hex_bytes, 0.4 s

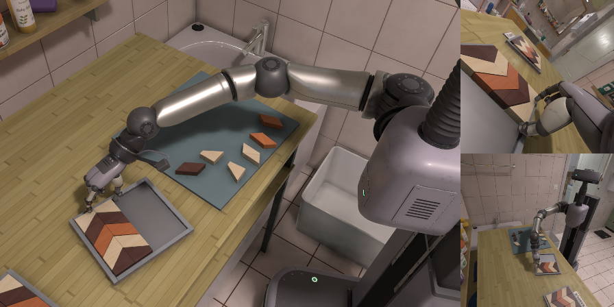R -217 785 532, -14 98 -17, -73 -22 -65, 34, tips 13 6 105, 12 68 105, 5 38 53, -9 35 48. Base. Camera 1618, 6 75 66, 100 -8 0

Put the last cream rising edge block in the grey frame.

82C75268383685266A7A77FF80680180081D80080080784F8017F483F800800800
